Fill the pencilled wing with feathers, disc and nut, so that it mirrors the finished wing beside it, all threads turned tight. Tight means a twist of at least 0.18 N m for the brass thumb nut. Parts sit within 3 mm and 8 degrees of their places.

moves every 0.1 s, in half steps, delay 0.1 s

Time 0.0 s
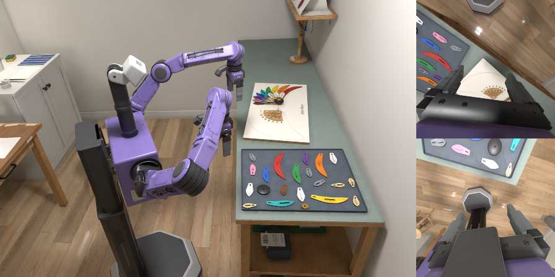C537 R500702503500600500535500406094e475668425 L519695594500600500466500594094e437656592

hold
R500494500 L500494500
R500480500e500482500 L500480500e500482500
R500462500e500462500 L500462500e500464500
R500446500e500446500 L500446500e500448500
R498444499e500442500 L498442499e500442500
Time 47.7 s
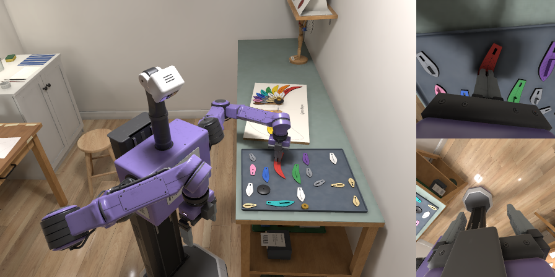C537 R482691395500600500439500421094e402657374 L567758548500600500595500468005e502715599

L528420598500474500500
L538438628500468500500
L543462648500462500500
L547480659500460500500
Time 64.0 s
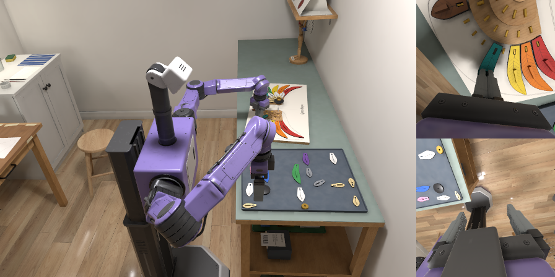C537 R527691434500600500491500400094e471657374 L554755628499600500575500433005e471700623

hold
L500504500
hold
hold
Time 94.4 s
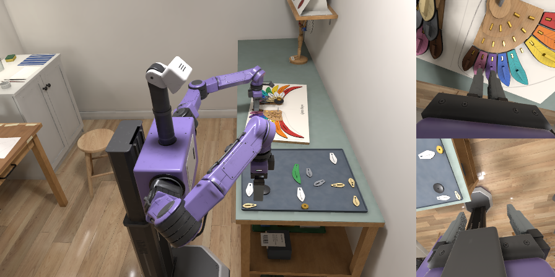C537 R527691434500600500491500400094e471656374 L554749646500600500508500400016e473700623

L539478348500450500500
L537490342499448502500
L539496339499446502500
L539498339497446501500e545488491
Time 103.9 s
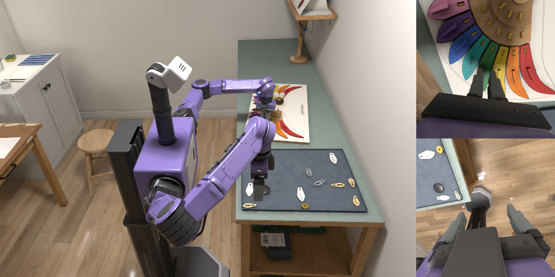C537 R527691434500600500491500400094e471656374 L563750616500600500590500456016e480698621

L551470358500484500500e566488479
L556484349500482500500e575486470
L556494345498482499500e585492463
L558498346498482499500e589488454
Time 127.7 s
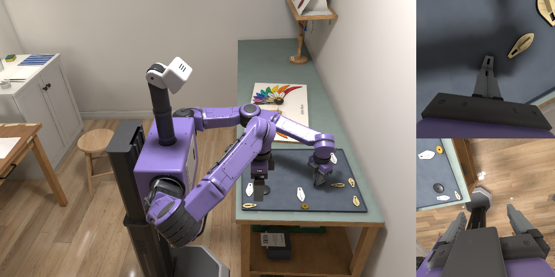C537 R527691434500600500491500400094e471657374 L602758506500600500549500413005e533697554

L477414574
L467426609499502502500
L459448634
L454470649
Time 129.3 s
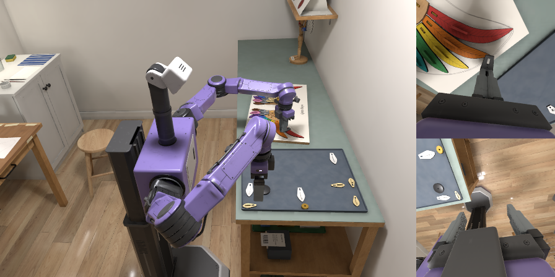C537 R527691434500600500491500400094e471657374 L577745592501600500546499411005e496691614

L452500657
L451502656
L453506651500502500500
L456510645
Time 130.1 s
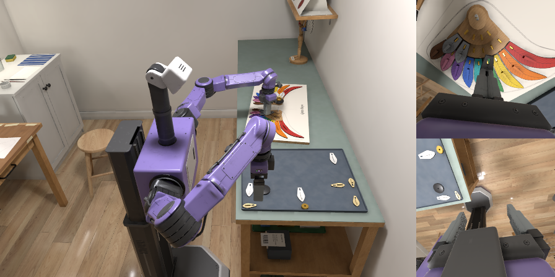C537 R527691434500600500491500400094e471657374 L564748635500600499544500410005e482696620

L488542543
L493538523
L497526510
hold
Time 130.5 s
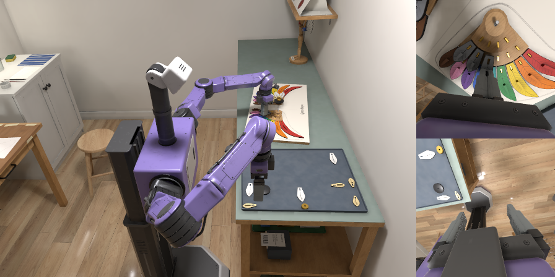C537 R527691434500600500491500400094e471657374 L563754641500600500544500410005e481697621

L500506500
hold
hold
hold
hold
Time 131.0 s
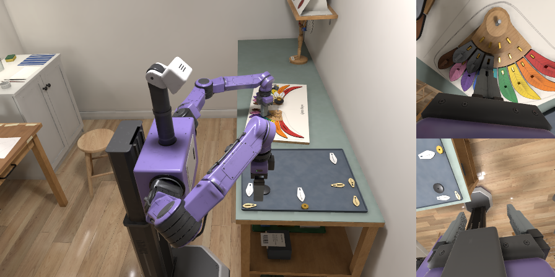C537 R527691434500600500491500400094e471657374 L563755641500600500544500410005e481697621

hold
L500504500
L500508500
L500512500500498500500
L500512500
hold
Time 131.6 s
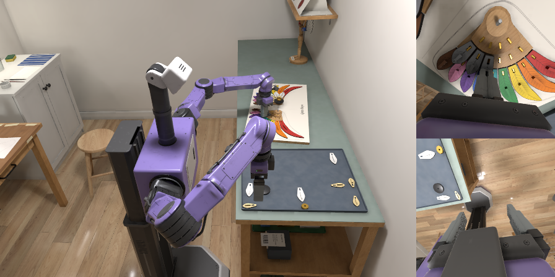C537 R527691434500600500491500400094e471657374 L563757641500600500545500411005e482697621

hold
hold
hold
L500500500500500500511
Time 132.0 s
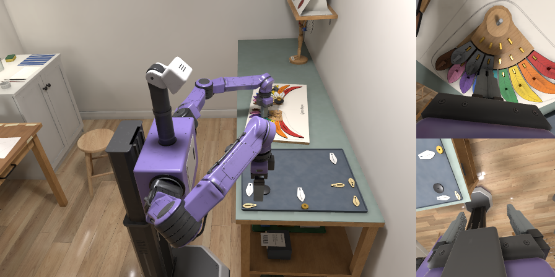C537 R527691434500600500491500400094e471657374 L563757641500600500545500411005e482697621

hold
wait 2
L500496500
L500476500
L501456494
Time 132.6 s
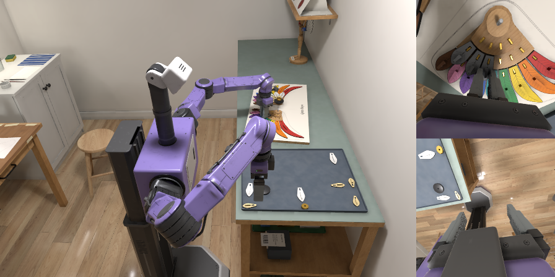C537 R527691434500600500491500400094e471657374 L563757641500600500545500411016e482697621

L504442460500492500500
L511440418500484500500
L515452378500476500500
L518466353500472500500
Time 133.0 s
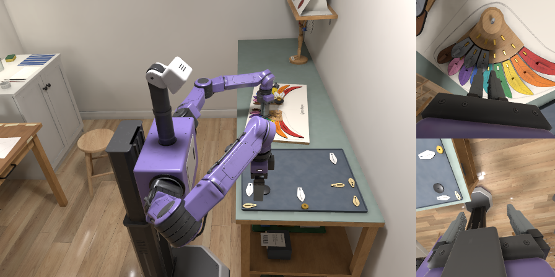C537 R527691434500600500491500400094e471657374 L564748631500600500550500414016e481696621

L521482339500470500500
L521492334500468500500e529494492
L521498330499468502500
L519500329497466501500
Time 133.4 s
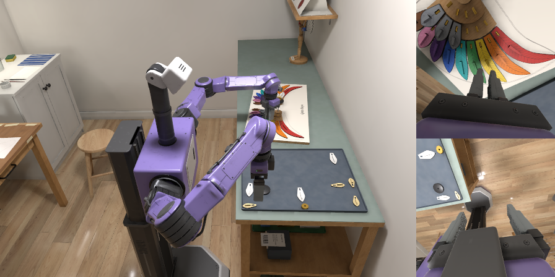C537 R527691434500600500491500400094e471657374 L567746610500600501562500422016e484695619

L522500328497466501500
L521500330498466499500
L521502330498468499500
L519502329498468499500
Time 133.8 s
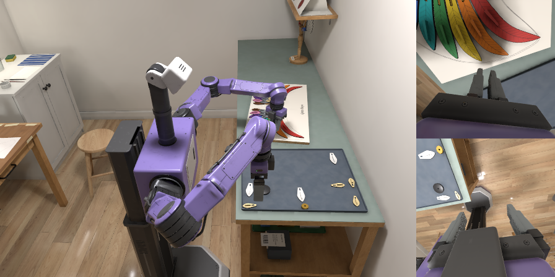C537 R527691434500600500491500400094e471657374 L571746580500600501577500436016e494692615

L521500330498468499500e585488444
L521500330500468500500e590494435
L521500330498468499500
L521500330498466499500
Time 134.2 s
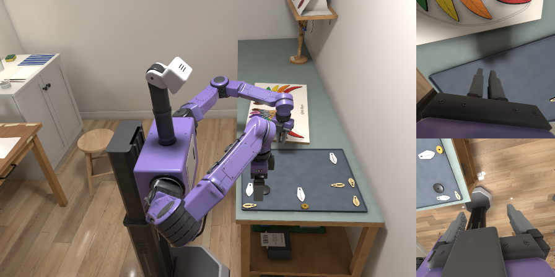C537 R527691434500600500491500400094e471656374 L573746557500600501586500448016e508690605

L521502330498466499500
L522500328498466499500
L522502328498468499500
L521502330498468499500
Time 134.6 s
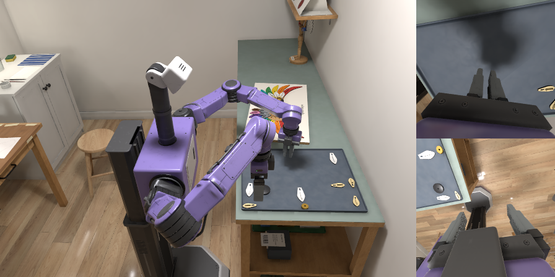C537 R527691434500600500491500400094e471656374 L576746531500600501594500465016e521690590

L520508336498468499500
L520512345498470499500
L517522364498472499500
L515530383498476499500
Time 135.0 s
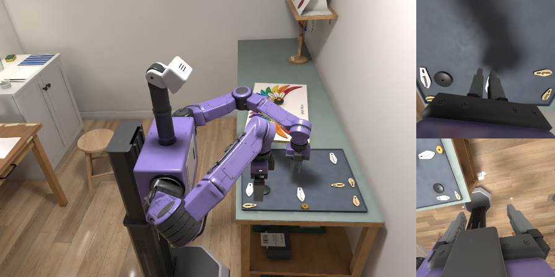C537 R527691434500600500491500400094e471656374 L579747506500600501598500481016e530691571

L512538408498482499500
L510542434498488499500
L506540461
L503534479500496500500
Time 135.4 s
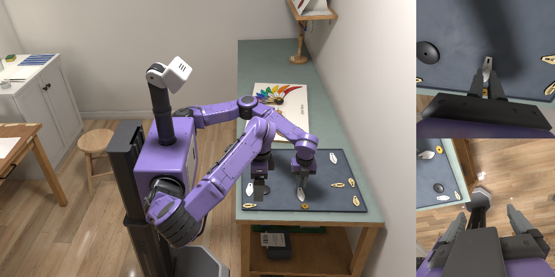C537 R527691434500600500491500400094e471656374 L581753492500600500600500490016e532695559

L502522492
hold
hold
hold
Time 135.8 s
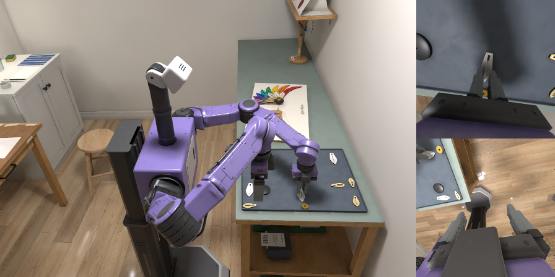C537 R527691434500600500491500400094e471656374 L581756490500600500600500491016e533696558

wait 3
L502510501
L502520501
L500526500
L500524500
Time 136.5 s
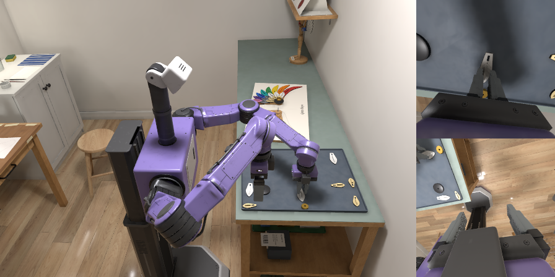C537 R527691434500600500491500400094e471656374 L581758490500600500600500491016e533697558

L500522500
L500520500
hold
hold
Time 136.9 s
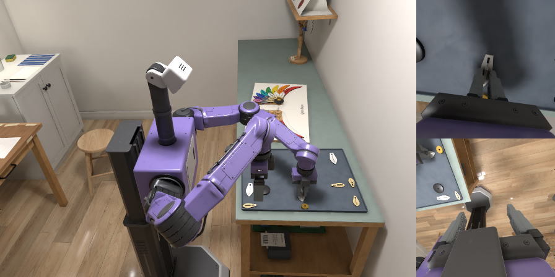C537 R527691434500600500491500400094e471656374 L581762490500600500600500491016e533699558

hold
L500504500500500500484
hold
hold
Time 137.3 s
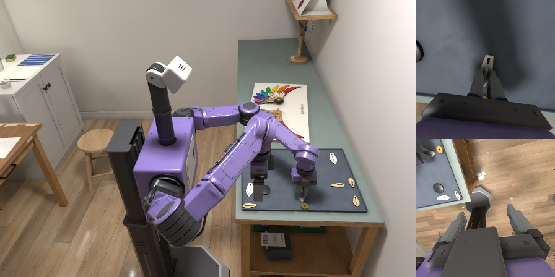C537 R527691434500600500491500400094e471656374 L581762490500600500600500491005e533699558

hold
L500500500
L500482500
L500458504
L498428528500504500500
L493412559500508500500
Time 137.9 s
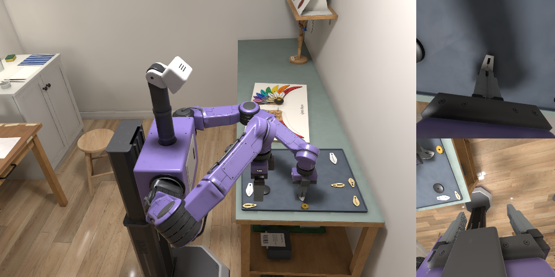C537 R527691434500600500491500400094e471656374 L582758490500600500600500491005e533696559

L489418599500512500500
L486438629500516500500
L484462650500520500500
L482480660499522502500
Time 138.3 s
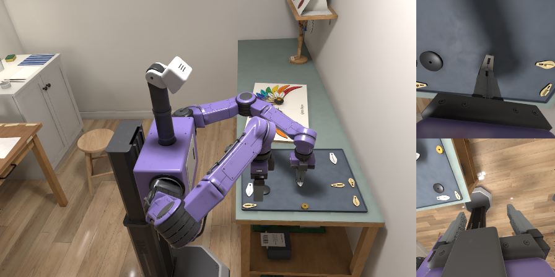C537 R527691434500600500491500400094e471656374 L580747505501600500599499485005e528690575

L482490665501522503500
L481498667501522503500
L480500668502522501500
L480502668502524501500e420506601
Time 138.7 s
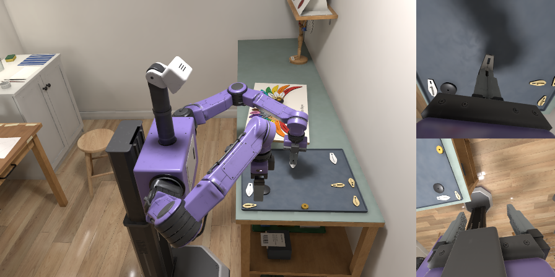C537 R527691434500600500491500400094e471656374 L578745533500600499596500472005e518689593

L480500668502524501500e418510591
L482502669502522501500
L483500667502522501500
L483500667502522501500
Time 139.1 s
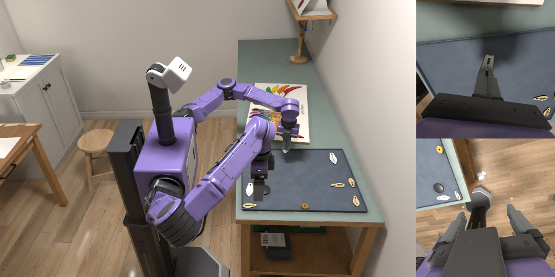C537 R527691434500600500491500400094e471657374 L575745556500600500592500462005e506691607

L481502667502522501500
L481502667500522500500
L481502667500522500500
L483500667500522500500
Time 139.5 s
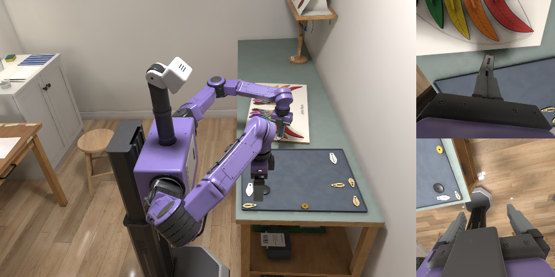C537 R527691434500600500491500400094e471657374 L573745582500600500587500451005e494692615

L483500667502522501500
L482502665502522501500
L483508658502522501500
L483514650502520501500
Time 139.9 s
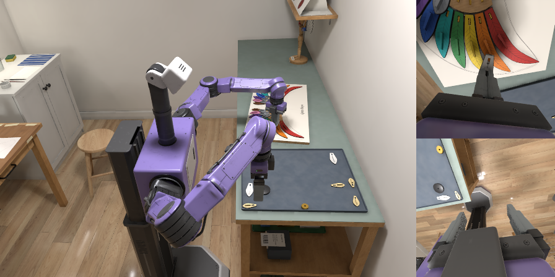C537 R527691434500600500491500400094e471657374 L570745607500600500581500441005e487694619

L484522633502518501500
L488530612501516498500
L492536585501512498500
L493542559
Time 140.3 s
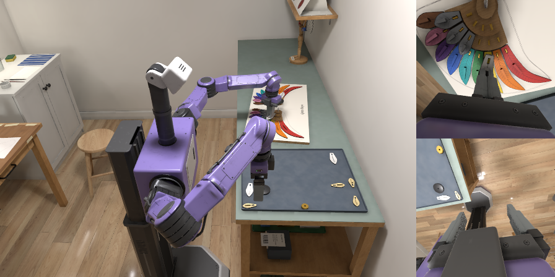C537 R527691434500600500491500400094e471657374 L568748628500600499575500433005e485695619

L496540536
L498534517
L499522506
hold
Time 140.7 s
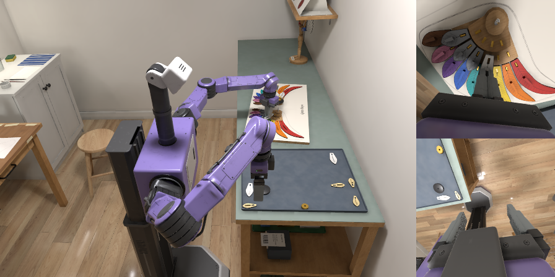C537 R527691434500600500491500400094e471657374 L568754633500600500573500432005e485696619

hold
L500500500500502500500
L500500500
hold
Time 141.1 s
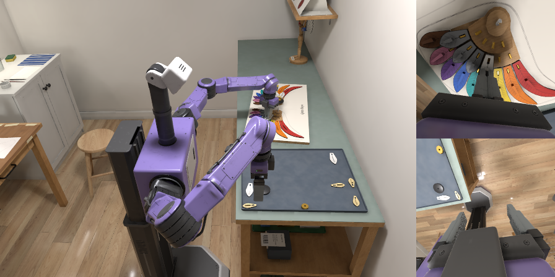C537 R527691434500600500491500400094e471657374 L568755634500600500573500432005e485696619

hold
L500504500
L500508500
L500512500
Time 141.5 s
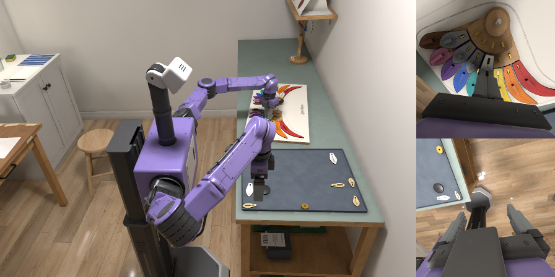C537 R527691434500600500491500400094e471657374 L568756634500600500573500431005e485696619

L500512500
hold
hold
hold
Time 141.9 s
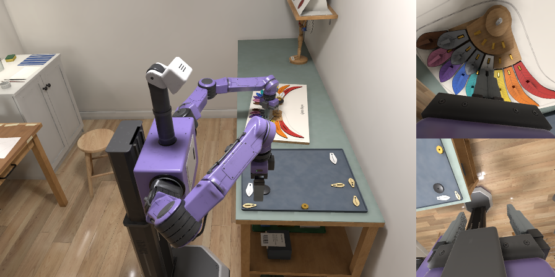C537 R527691434500600500491500400094e471657374 L568757634500600500573500431005e485697619

hold
L498500499500500500511
hold
hold
L500500500
